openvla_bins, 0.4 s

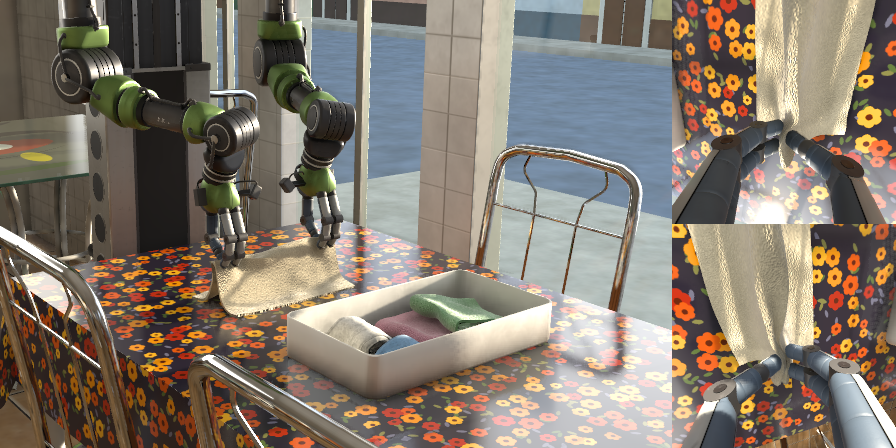R -196 63 1764, 12 99 8, 61 -1 -79, 2, tips 0 -10 145, 12 9 146, -12 9 146. L -27 30 1898, 11 99 7, -61 1 79, 1, tips 0 9 145, 12 -8 147, -12 -10 147. Base. Camera 1391, 2 -96 -26

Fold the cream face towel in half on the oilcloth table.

139 100 108 107 136 115 0 128 128 128 128 128 128 128 128 128 141 101 105 109 135 114 0 128 128 128 128 128 128 128 128 128 128 128 128
